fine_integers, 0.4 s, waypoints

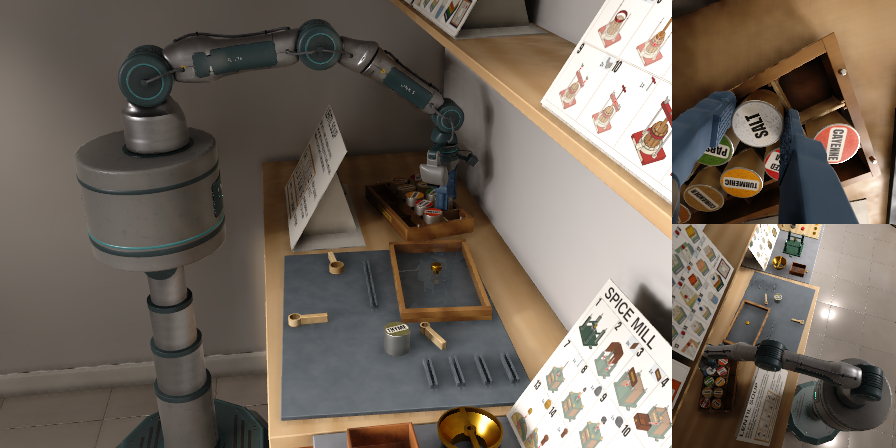R 758 19 58, -1 0 -100, -54 -84 1, 50. Base. Camera 321 -1683 847, 8 90 -43, 99 -10 -4
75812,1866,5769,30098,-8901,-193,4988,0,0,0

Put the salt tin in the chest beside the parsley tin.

75884,1824,5500,30113,-8904,-160,6002,0,20,2
